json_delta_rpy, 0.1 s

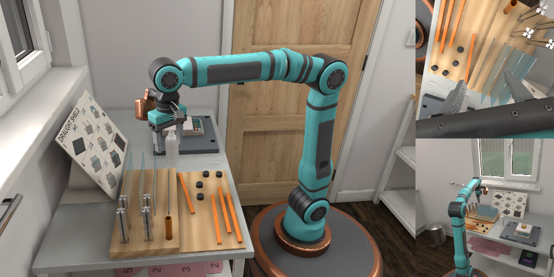R 534 387 1055, 0 0 -100, 48 88 -1, 70. Base. Camera 154 1159 1572, 27 -82 -50, -95 -33 2

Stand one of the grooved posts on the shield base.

{"arm": {"position": {"x": 1.5, "y": 11.5, "z": -6.1}, "rotation": {"roll": 0.3, "pitch": -0.2, "yaw": -3.1}, "grip": 0.57}}
